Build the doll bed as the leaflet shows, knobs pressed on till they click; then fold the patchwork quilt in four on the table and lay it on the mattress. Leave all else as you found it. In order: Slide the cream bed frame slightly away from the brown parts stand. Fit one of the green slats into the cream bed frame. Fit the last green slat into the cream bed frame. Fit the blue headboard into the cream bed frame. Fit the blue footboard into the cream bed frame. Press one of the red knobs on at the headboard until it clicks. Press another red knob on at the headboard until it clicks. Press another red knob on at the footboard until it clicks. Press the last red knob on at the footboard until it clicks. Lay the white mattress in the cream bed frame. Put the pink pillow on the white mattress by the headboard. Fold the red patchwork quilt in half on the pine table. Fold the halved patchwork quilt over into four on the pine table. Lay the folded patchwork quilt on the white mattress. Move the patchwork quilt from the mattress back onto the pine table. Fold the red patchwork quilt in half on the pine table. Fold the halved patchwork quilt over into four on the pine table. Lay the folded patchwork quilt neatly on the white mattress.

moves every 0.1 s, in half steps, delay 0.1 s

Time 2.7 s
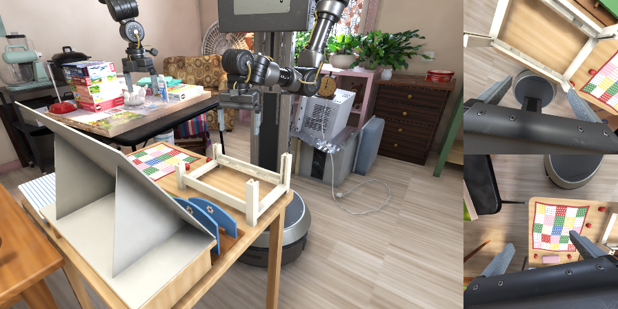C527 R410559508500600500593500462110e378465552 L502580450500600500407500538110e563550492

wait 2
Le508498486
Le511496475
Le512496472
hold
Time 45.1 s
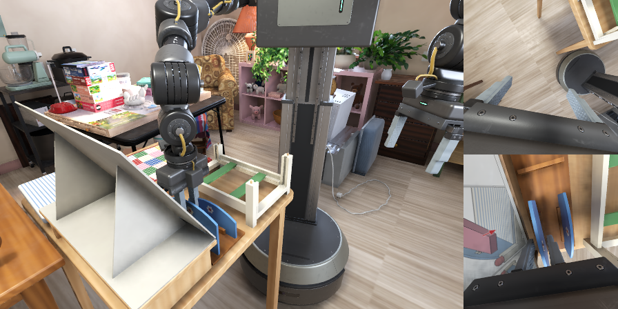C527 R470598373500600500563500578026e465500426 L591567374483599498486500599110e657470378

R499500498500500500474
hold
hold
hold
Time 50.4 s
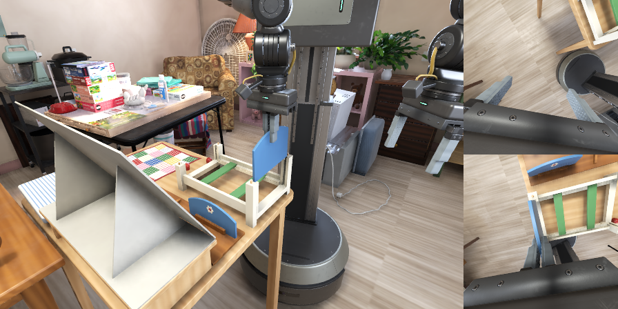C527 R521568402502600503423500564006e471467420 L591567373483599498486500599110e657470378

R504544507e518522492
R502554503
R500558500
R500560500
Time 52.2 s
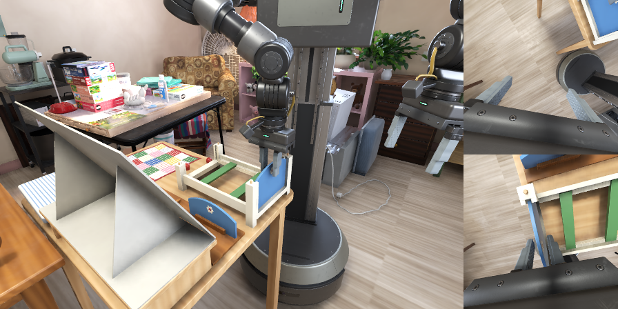C527 R522592403500600500423500564027e477485419 L591567373483599498486500599110e657470378

R498468501
R496442500500502500500
R485446495500514500500
R476468491500526500500
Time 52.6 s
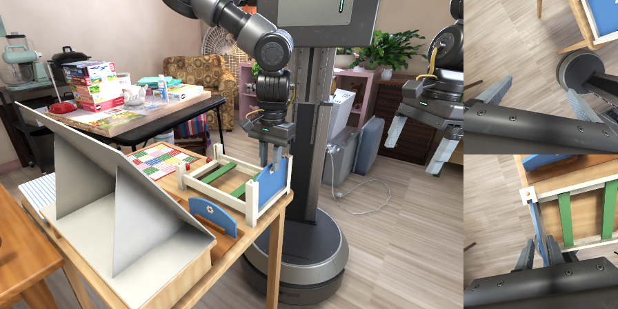C527 R521586403500600500423500564027e475480419 L591567373483599498486500599110e657470378

R470492488500534500500
R464504486500538500500e477502509
R463510485500540500500
R461510486500540500500
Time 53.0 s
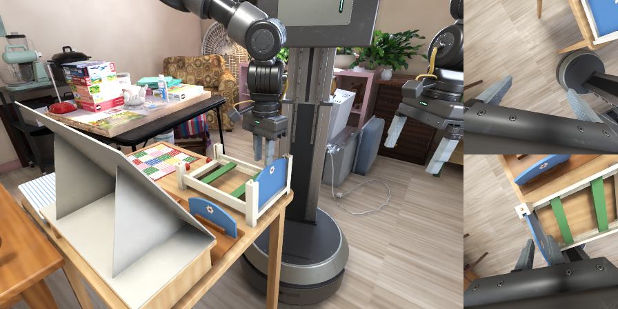C527 R517582401500600500436500577027e470478421 L591567374483599498486500599110e657470378

R464512486500540500500
R464510486500540500500
R463512485500540500500
R461512486500540500500
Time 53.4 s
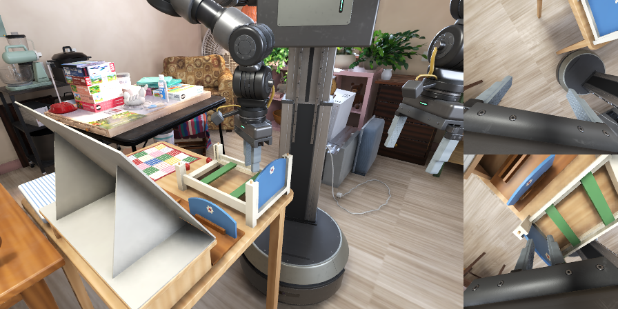C527 R508585397500600500464500593027e465481423 L591567374483599498486500599110e657470378

R462512487500540500500
R462510487500540500500
R464510486500540500500
R463510485498538501500e486506508
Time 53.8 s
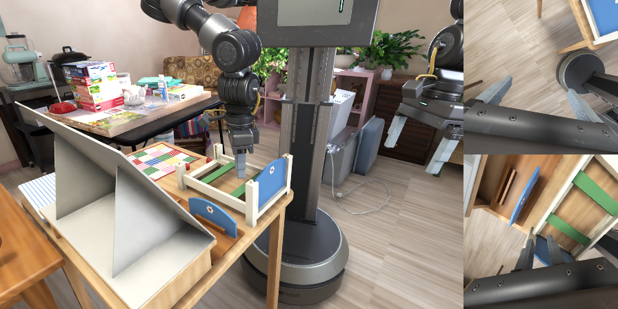C527 R501587394500600501488499599027e461484425 L591567373483599498486500599110e657470378

R463510485498540501500
R463510485500540500500
R464510486500540500500
R462512487500540500500
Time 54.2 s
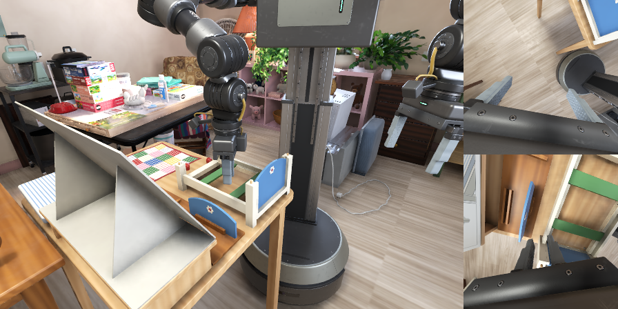C527 R494589391500600500517500599027e458486427 L591567373483599498486500599110e657470378

R461510486499540498500
R463510485499538498500
R464512486500538500500
R468514489500536500500
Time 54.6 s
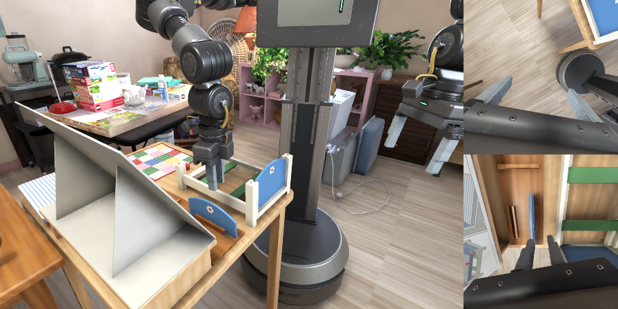C527 R486591388501600500544500590027e455489429 L591567373483599498486500599110e657470378

R476518491498526501500
R488522495498512501500
R496516498
hold
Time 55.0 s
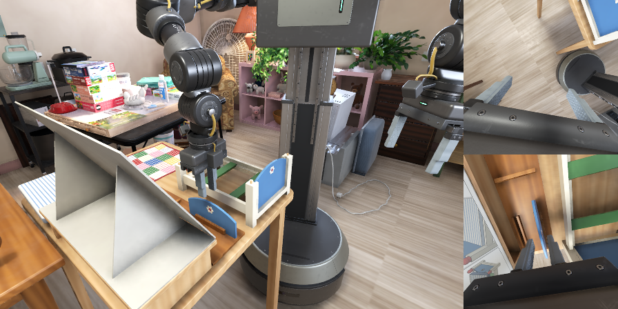C527 R480595386500600500563500578027e454493430 L591567373483599498486500599110e657470378

R500500500500500500500
hold
R500506500
R500534500
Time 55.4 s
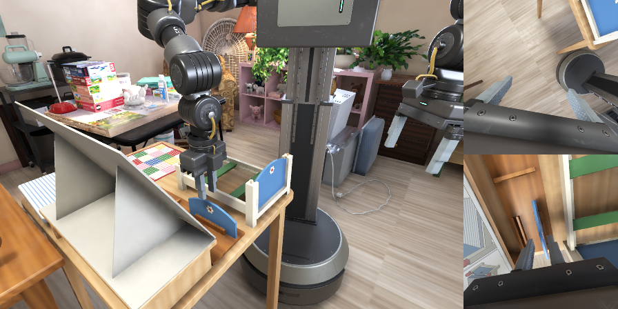C527 R480596386500600500563500578027e455494430 L591567373483599498486500599110e657470378

R501562502
R501564502
R500544500
R500522500e513510495
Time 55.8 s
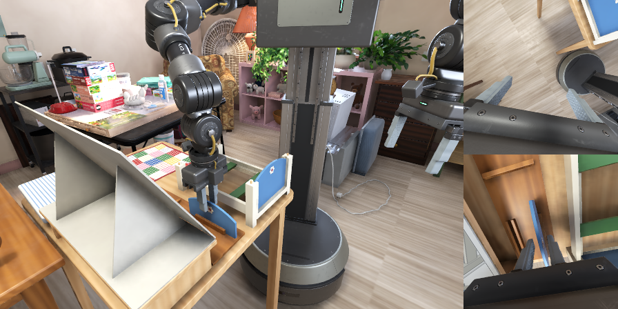C527 R480607386500600500563500578027e458500430 L591567373483599498486500599110e657470378

hold
R500500500
hold
R500500500500500500474
hold
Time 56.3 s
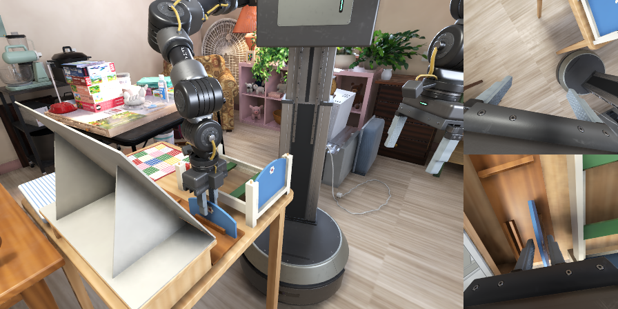C527 R480609386500600500563500578027e460502430 L591567374483599498486500599110e657470378

hold
hold
hold
hold
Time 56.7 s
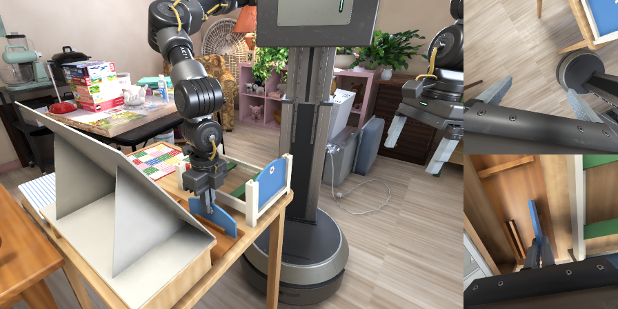C527 R480608386500600500563500578006e460502430 L591567374483599498486500599110e657470378

R500496500
R500478500
R499458503500498500500
R494446513500492500500
R487446526500482500500
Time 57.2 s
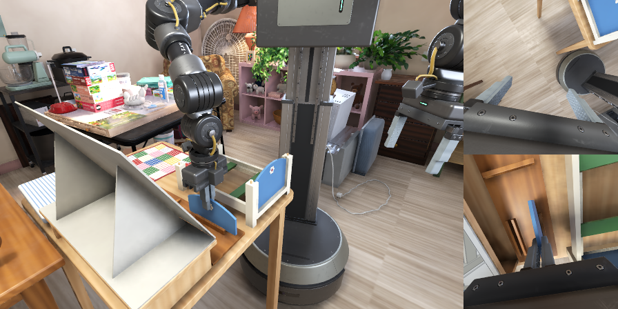C527 R480604386500600500562500578005e458499430 L591567373483599498486500599110e657470378

R483456538502470499500
R480468549502462499500
R477476555501460497500
R474476555501460497500
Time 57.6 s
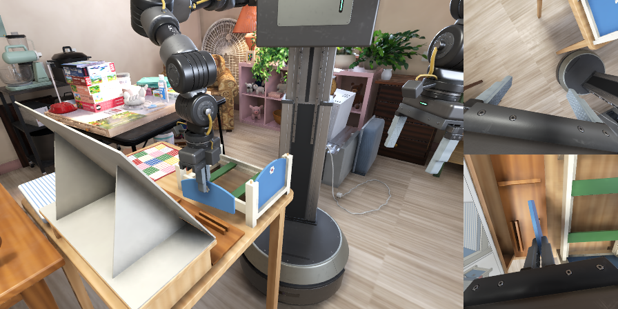C527 R477595393500600500547500588005e449491434 L591567374483599498486500599110e657470378

R476478554502460499500e456468532
R476478554502458499500e462468529
R479476554502458499500e460468535
R476476554501460497500e461470537
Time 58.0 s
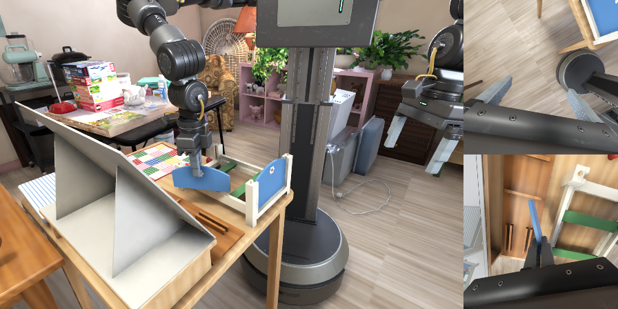C527 R472591404501600500519499598005e439485441 L591567374483599498486500599110e657470378

R476476554499460498500
R475478556500460500500
R479478554502458499500
R480480556502458499500e467486543
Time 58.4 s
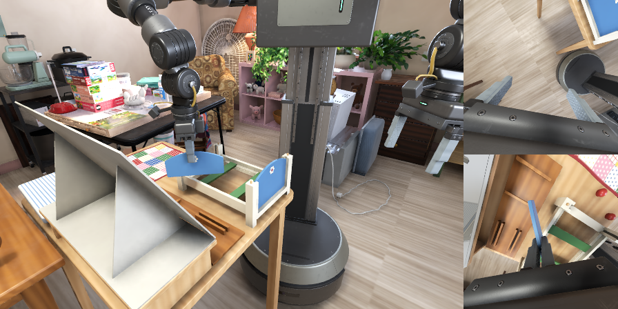C527 R468586413502600500494500600005e431479449 L591567373483599498486500599110e657470378

R486482555501460497500e467500547
R491486556501460497500e471502545
R497488558500460500500
R503494561500460500500
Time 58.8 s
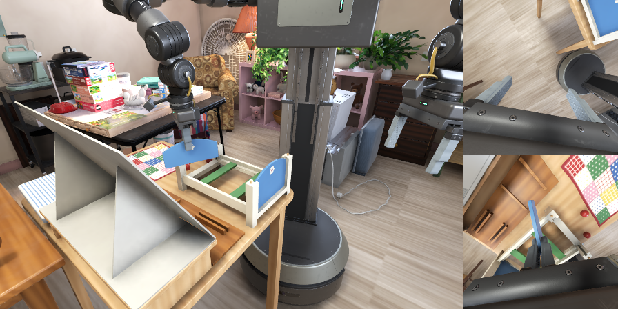C527 R464582426503600502462500592005e424478458 L591567373483599498486500599110e657470378

R511498558500460500500
R517500560501458497500
R518502559501458497500
R517504557502462499500e488520523
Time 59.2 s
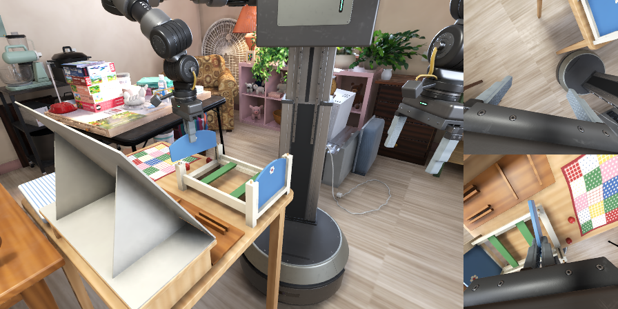C527 R465581438503600502437500577005e421477463 L591567374483599498486500599110e657470378

R512512540500476500500e494528517
R505520520500488500500
R501516506
R500506500
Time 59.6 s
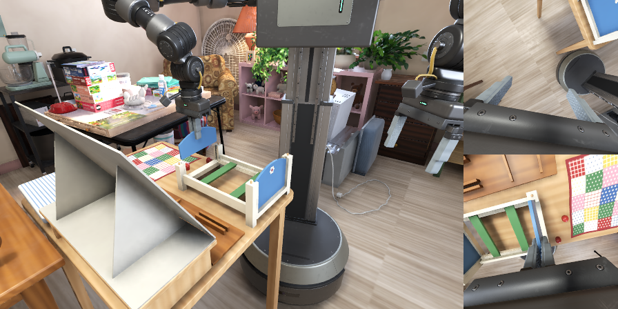C527 R468584447503600503423500564005e419482467 L591567374483599498486500599110e657470378

hold
hold
R501498502
R501498502500502500500
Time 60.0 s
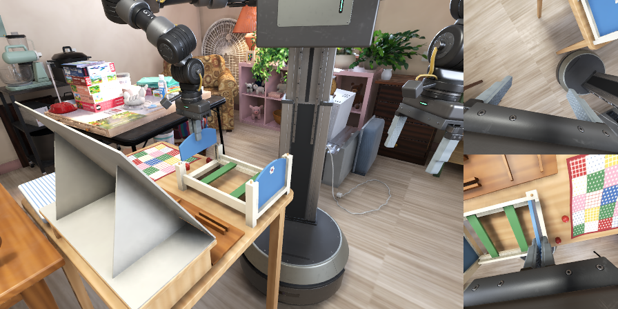C527 R468585447503600503423500564005e419482467 L591567373483599498486500599110e657470378

R501502502
R500508500
R499516498
R498520497
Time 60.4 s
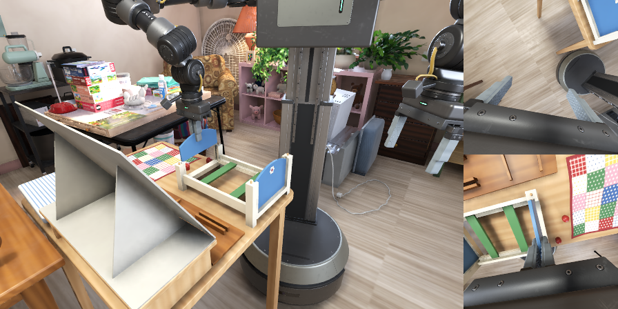C527 R468586447503600503423500564005e419483467 L591567373483599498486500599110e657470378

R500526500495500503500
R502532503492500507500
R502536503
R501538502
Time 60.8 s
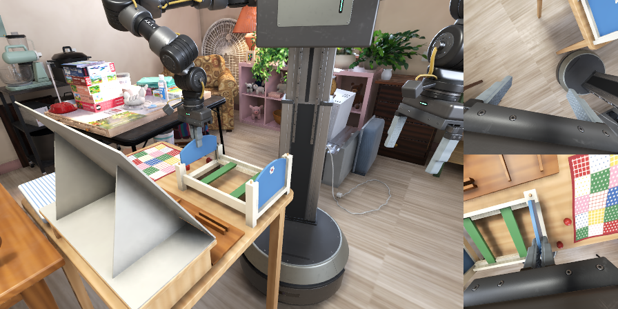C527 R468591447500600500423500564005e420487467 L591567374483599498486500599110e657470378

R500540500
R500540500
R500532500
R501522502
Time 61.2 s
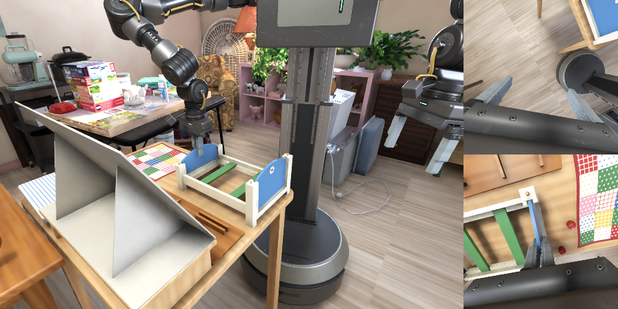C527 R468599447500600500423500564005e421493466 L591567373483599498486500599110e657470378

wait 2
R500500500
hold
R500500500500500500535
hold
